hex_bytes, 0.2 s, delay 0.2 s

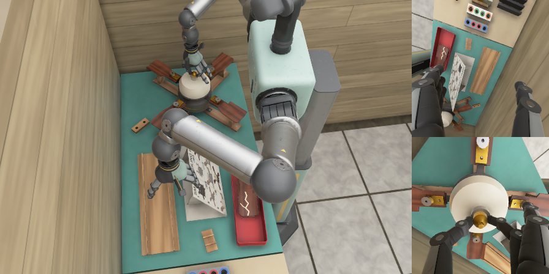R -65 1331 1272, 4 100 -4, 87 -5 -48, 21, tips 0 -21 145, 23 82 144, 0 19 146, -23 86 142. L -106 1045 513, 0 100 0, -93 0 -37, 126, tips 0 76 145, 23 -74 147, 0 -74 147, -23 -74 147. Base. Camera 1565, 0 83 56, 100 0 0

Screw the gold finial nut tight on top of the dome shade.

800800800821797D74F268008008008008008008008008008008008007FC7FD7FE800800800000800800800800800800800800800800800800800800800
